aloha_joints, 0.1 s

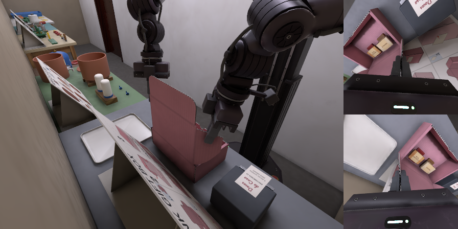R joints 65 28 -78 67 -66 -18 76, 598 -125 191, 18 17 -97, -70 72 0, 2. L joints 65 29 -77 68 -66 -18 76, 597 131 191, 18 -17 -97, 69 72 0, 2. Torso joints 924. Base. Camera 877 341 510, -49 -64 -59, -78 62 -2
[1.130, 0.508, -1.348, 1.181, -1.155, -0.307, 1.320, 0.02, 1.135, 0.492, -1.355, 1.170, -1.153, -0.306, 1.322, 0.02, 0.924, 0.000, 0.000, 0.000]

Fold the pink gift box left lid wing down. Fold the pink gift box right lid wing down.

[1.108, 0.496, -1.322, 1.200, -1.170, -0.373, 1.490, 0.00, 1.130, 0.484, -1.356, 1.198, -1.162, -0.358, 1.509, 0.00, 0.924, 0.000, 0.000, 0.000]
